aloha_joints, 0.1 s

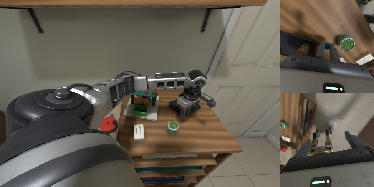R joints 138 45 -107 108 -54 97 -120, 361 -181 365, 0 0 -100, 0 -100 0, 110. L joints 62 41 -63 88 -111 96 -55, 495 234 80, 1 0 -100, -100 9 -1, 17. Torso joints 451. Base. Head 53 37. Camera 92 70 498, 48 64 -60, 80 -60 0
[1.087, 0.722, -1.101, 1.529, -1.939, 1.674, -0.964, 0.15, 2.403, 0.785, -1.871, 1.884, -0.935, 1.696, -2.092, 1.00, 0.451, 0.000, 0.000, 0.000, 0.930, 0.647]

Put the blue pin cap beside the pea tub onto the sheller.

[1.130, 0.818, -1.058, 1.598, -1.870, 1.752, -0.972, 0.00, 2.403, 0.785, -1.871, 1.884, -0.935, 1.696, -2.091, 1.00, 0.451, 0.000, 0.000, 0.000, 0.928, 0.647]
